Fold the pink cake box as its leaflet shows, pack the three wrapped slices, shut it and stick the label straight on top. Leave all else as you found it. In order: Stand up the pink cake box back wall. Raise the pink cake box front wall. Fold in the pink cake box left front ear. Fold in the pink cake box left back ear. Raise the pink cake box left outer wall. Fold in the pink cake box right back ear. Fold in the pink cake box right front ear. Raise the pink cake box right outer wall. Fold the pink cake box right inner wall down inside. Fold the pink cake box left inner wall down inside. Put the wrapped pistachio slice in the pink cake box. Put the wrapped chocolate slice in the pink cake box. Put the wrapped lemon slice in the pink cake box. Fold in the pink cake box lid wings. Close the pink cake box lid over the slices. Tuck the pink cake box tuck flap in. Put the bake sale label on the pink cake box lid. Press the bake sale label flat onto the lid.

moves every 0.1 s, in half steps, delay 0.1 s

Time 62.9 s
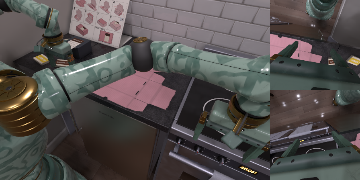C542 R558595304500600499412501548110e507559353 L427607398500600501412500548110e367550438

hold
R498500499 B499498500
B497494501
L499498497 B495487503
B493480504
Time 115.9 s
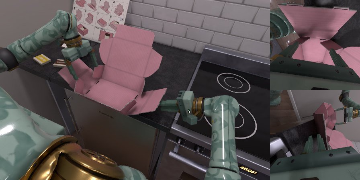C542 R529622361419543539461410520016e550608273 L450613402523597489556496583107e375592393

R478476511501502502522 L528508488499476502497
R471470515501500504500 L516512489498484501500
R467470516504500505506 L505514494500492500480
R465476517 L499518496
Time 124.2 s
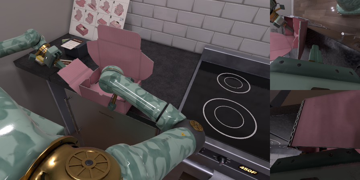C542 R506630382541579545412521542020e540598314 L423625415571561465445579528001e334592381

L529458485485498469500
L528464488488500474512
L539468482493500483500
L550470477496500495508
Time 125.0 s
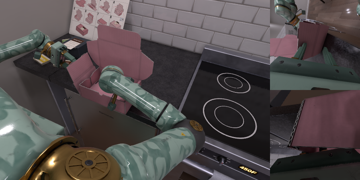C542 R506630382541579545412521542020e540598314 L440612406580545461460589520056e340594384

L551506476507500517500
L550510477510500520500
L546514478515500529500
L537516483522498539500
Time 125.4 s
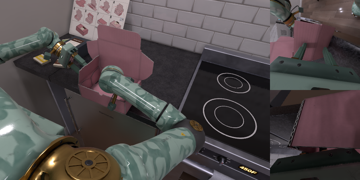C542 R506630382541579545412521542020e540598314 L451614401573558465448581526056e348591389

L530520495536490546500
L522528510552480547494
L516534518562476546500
L513534521567478543495e568468519
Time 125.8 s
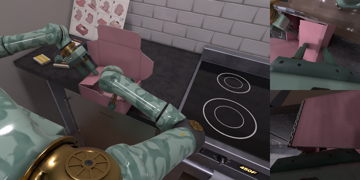C542 R506630382541579545412521543020e540598314 L457619401548588499420545540050e359581395

L511536524569484542500
L509538524569492542496
L498536530567498543500
L490530530559500539493
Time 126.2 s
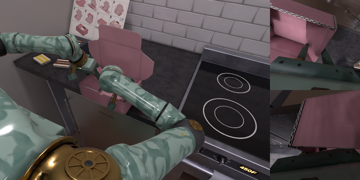C542 R506630382542579544413522543020e540598314 L459625405523588541410503544042e377576397

L486516523540500528500
L487508512517500516493
L484508511504500507493
L486510510502498506493
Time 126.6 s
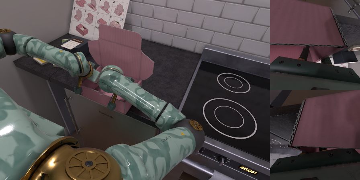C542 R506630382542579544412522543020e540598314 L457626408511578561412479543031e382575397

L488510510
hold
L492510507500498506493
hold
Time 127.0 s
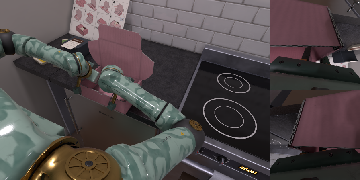C542 R506630382542579544412522543020e540598314 L455626409511578562413478543022e381575397

L495510504499498504493
hold
L497510503499498504493
hold
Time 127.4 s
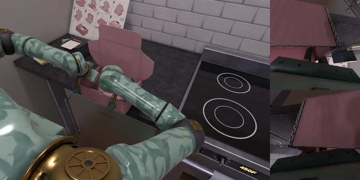C542 R506630382542579544412522543020e540598314 L455626409511578561413478543018e380575397

L497510503499496504493
L497510503500496506504
hold
R503510503 L497510505500498508507
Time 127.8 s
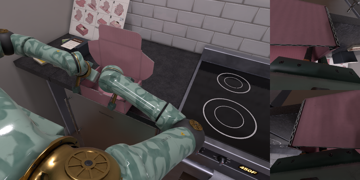C542 R506630382542579544412522543020e540598314 L455626409512578561412480544017e380576397

R508508514 L503510518
R512502528497502497500 L512512532500500506507
R517498535 L516512539500502506500
R514496533498504499500 L515514537
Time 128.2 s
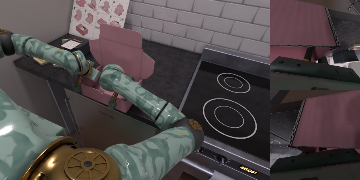C542 R508630387542579544413522544020e539598315 L457626414512578561413478545018e381576397

R508502521 L509520522
R502512508 L503526510499500504507
R501518502 L501534504
R501522502497502497510 L499538502499498504510
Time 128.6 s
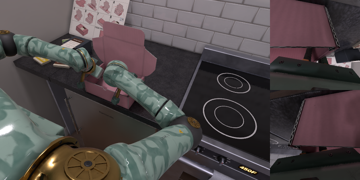C542 R510630389542580544413521544020e538597316 L459627416513578561414478546019e381577396

R501524502497502497508 L499536502498498507508
R501524502 L499524504
hold
R499516504501500498506 L502518506502498499506
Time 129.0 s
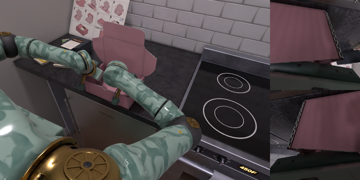C542 R510631389542580542413522544028e538598316 L458630416511579560414477546028e382578396

R499500504 L502500506
R498478501502502499500 L501478504501498498500
R492440486509502510500 L494440487496500487500
R480410466513502523500 L483408465488500474513
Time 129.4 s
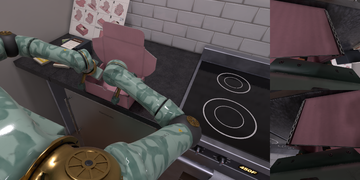C542 R509628389542580543413522544034e539595317 L459627416511579560414478545034e380575397

R476406453509502531500 L472396462481502477500
R480420452497502532500 L466402477473506487540
R492446450479502529497 L451414510462510507540
R501466446464500525500 L435424540455514524526
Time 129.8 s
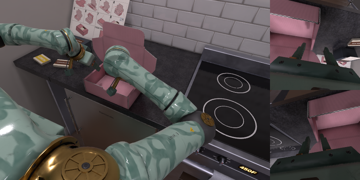C542 R505610380525586545411502546034e546584314 L452606411523585547413496550087e368564397

R513476444463500521500 L425442564457504523500
R530480447472500517506 L420464582466486518500
R567486453493498506500e540502432 L419490599479468513500
R602492457517496493506e545536397 L420506609488456508500
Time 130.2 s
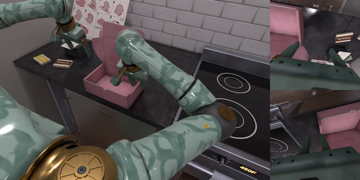C542 R512605368514595527411500546037e553577306 L434596429507598520411497545103e363557396

R617498459527496486500e539550378 L417514614493452506500
R614498462531496485507 L416514610495450506500
R612498450535496483500 L407516601499450504500
R610496441537498483500 L399520590502450501500
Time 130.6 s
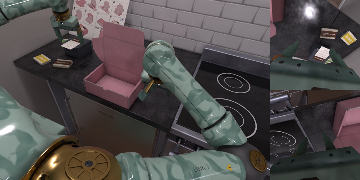C542 R533604361520587545410499543050e560586277 L419599449497599516401495516103e363558397

R572492456525498486500 L388520579506450500500
R526494482510498493500 L380522573510448499500
L374526575512446499500
L375528572513446500500
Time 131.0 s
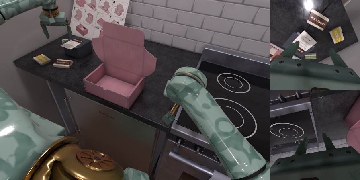C542 R546603354526578558409500541050e560582259 L395603465491598518402495478103e359560396

R499500498500500500500 L383522564511450501500
R499500498 L387518562510452499500
L415516546508466500500
L463510521506484500500
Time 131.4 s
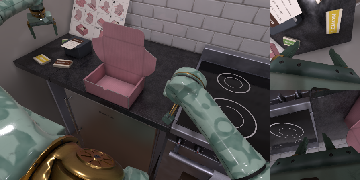C542 R546604354526578558409500541050e560582259 L369608479485597519417498444103e365561397

hold
L500498500
hold
hold
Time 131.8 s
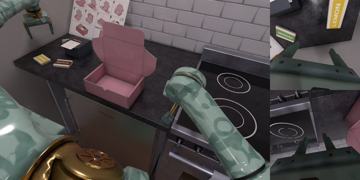C542 R546604354526578558409500541050e560582259 L368609480485597521418499443103e364562397

B501505495
B504517483
B509532466
B513544453
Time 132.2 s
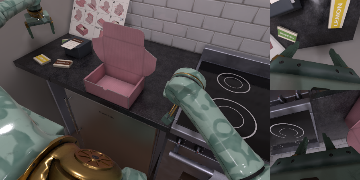C542 R545604352527578557410499544050e554582257 L372608484485596522416499446103e365562404

B515551446
B515551446
R501500497 B513545452
B509533465
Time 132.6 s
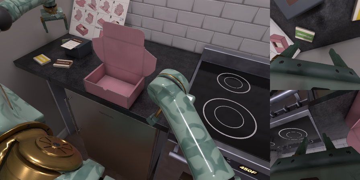C542 R538604347537578551419500559050e533582252 L389609506489597523408499461103e369562426

B504517482
hold
hold
hold
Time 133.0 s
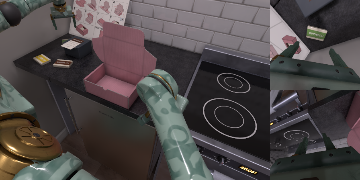C542 R537604346539578550421500561050e529582251 L393609509490597524407499464103e370562430

hold
hold
hold
hold
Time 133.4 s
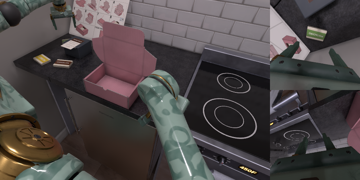C542 R537604346538578550421500561050e529582251 L393609510490597524407499463103e370562430

hold
hold
L501538497
L504576495500502500500
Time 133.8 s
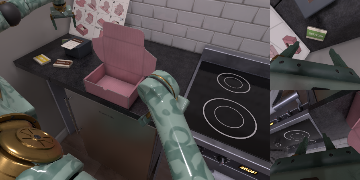C542 R537604346538578550421500561050e529582251 L393614509490597524407499464103e369563430

L503592498
L502586499500502500500
L501568497
L501548497500500500497
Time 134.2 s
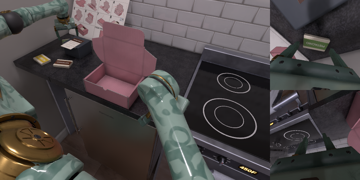C542 R537604346538578550421500561050e529582251 L394629509490597524406499465103e370572430

L500526500500500500496
hold
L500498500500500500497
hold
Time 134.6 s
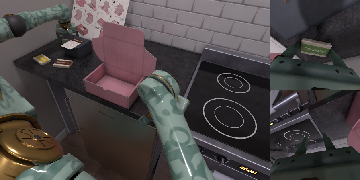C542 R537604346538578550421500561050e529582251 L394633509490597523406498465096e371573430

L499498498500500500497
hold
L499500498500500500497
hold
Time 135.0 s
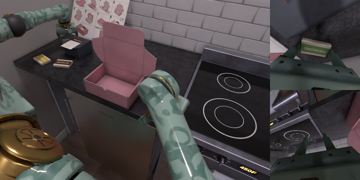C542 R537604346538578550421500561050e529582251 L394633509490597523406498465090e371573430

L500498500502500499497
hold
L499498498500500500500
L499492498500500500496
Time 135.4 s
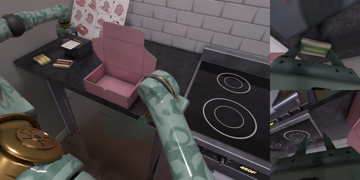C542 R537604346538578550421500561050e529582251 L394633509490597524406499465089e370573430

L500450500500500500509
L500406500
L504388491
L513398479498502501500
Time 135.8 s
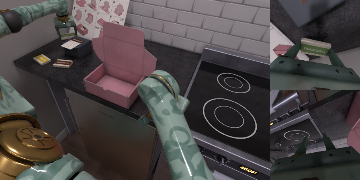C542 R537604346538578550421500561050e529582251 L395615508490597524406499465090e367567430

L531430450494506501500e472464504
L551462420489508502500
L564484394486510503500
L571494386485510502500
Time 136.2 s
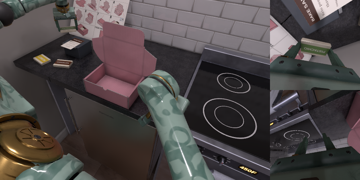C542 R537604346538578550421500561050e529582251 L404607494490598520405496470090e360562430

L574498384485512502500
L574498384483512503500
L575498381483512503500
L573496382485512502500
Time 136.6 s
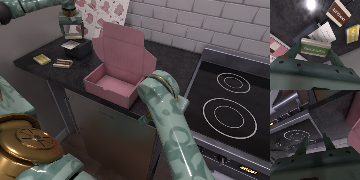C542 R537604346538578550421500561050e529582251 L419606470489599511403492479090e362560430

L565494380490516499500
L552490378496520498500
L534484374505528493500
L522480374512534489500
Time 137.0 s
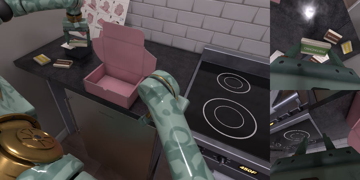C542 R537604346538578550421500561050e529582251 L431603442495599513400495497090e363556430

L522480377513538486500
L531486385512538489500
L561496405509538492500
L590508423506538494500
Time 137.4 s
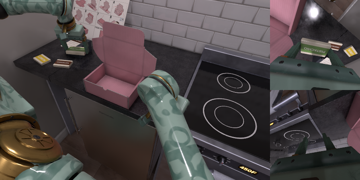C542 R537604346539578550421500561050e529582251 L438601423506597521402501521090e366554430

L611516436503536498500e606520488
L619520446503536498500e614528478
L623520445503536498500e616530468
L626522446502536499500e612536459
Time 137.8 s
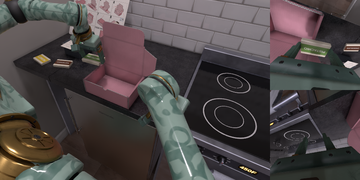C542 R537604346538578550421500561050e529582251 L463605411512597522411501545090e389558425

L626520446503536501500e613536447
L616520450504534500500
L573512467503522498500
L527504487
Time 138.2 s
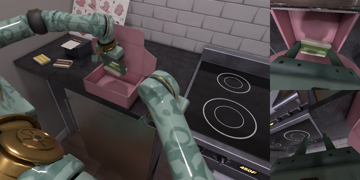C542 R537604346538578550421500561050e529582251 L485609401515597521423498564090e409564415

hold
hold
hold
hold
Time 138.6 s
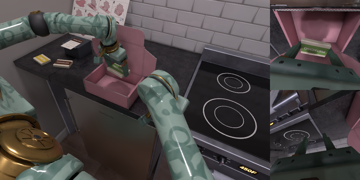C542 R537604346538578550421500561050e529582251 L485609401516597520423499564090e409564415

L499498498
hold
L501498497
hold
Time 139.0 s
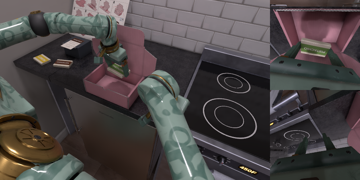C542 R537604346538578550421500561050e529582251 L485609401516597520423499564090e409564415

hold
hold
B500497502
B500489510
B500478520
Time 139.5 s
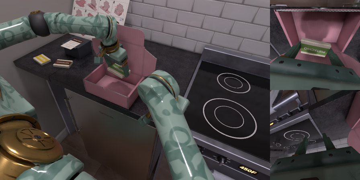C542 R537604346538578550421500561050e531582251 L485609401516597520423499564090e409564413

B500467529
B501458536
B501454540
B501454540
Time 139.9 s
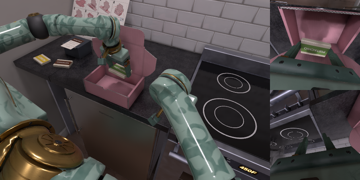C542 R544604350534578553416500554050e548582255 L488609399514597522418499557090e411564405

B501457538
B501463532
B500472524
B500484514
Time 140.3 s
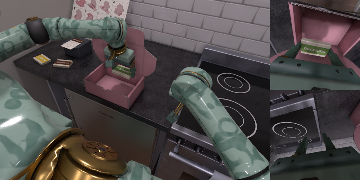C542 R553604355528578557410500545050e565582260 L492609398511597523412499548090e414564396

hold
hold
hold
hold
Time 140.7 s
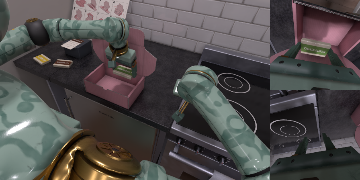C542 R553604356527578557410500543050e566582261 L492609399511597523411499546090e414564396

hold
hold
hold
L501538508
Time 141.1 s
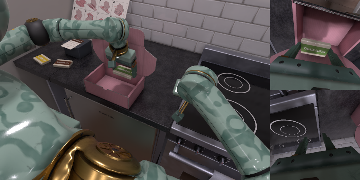C542 R553604356527578557410500543050e566582261 L492609398511597523411499546090e415564395

L501576516
L500592515
L503582510
L503564503
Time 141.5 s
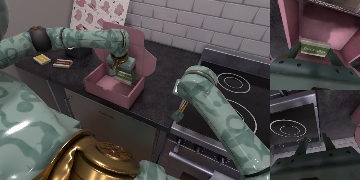C542 R554604356527578557410500543050e566582261 L492624401511597523411499546090e414575395

L500546500499500498510
L500524500499500498507
hold
hold
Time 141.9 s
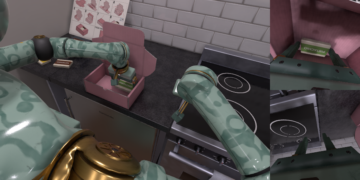C542 R553604356527578557410500543050e566582261 L493632402511597523411500546097e414580394

L499490498
L497452499
L497410497
L490394482
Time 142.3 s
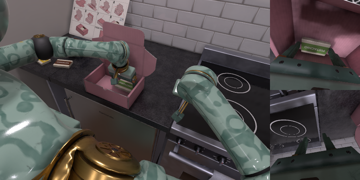C542 R554604356527578557410500543050e566582261 L492626401512597523411500546097e414574395

L478400469501502502504
L447428473497504503500
L415456489491506505500e433472526
L386482519485508507500e398498530
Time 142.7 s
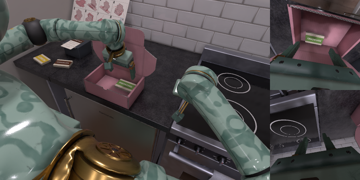C542 R554604356527578557410500543050e566582261 L483607397511597521413500549101e406563399

L372498545482510510500e383510527
L365506557480510510500e380514517
L367506563480508510503e383514508
L375500575486494509500e395506500
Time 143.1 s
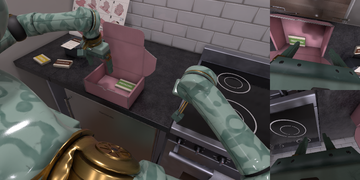C542 R553604356527578557410500543050e566582261 L459607406507599509416501554101e381565403

L385498587492478507500
L395494598497460503500
L399494603501452502500
L392500597499456503500
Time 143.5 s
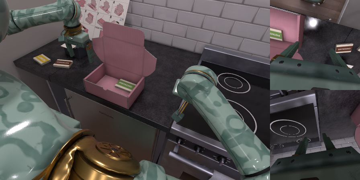C542 R553604356527578557410500543050e566582261 L436606425503600505407501537104e364564401

L385508587497468503500
L376516577495478504500
L381518563493484504500
L424512537495490504500
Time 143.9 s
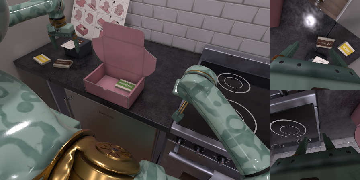C542 R553604356527578557410500543050e566582261 L411608442501600501401500516104e353565398

L471504513
hold
hold
L499538498
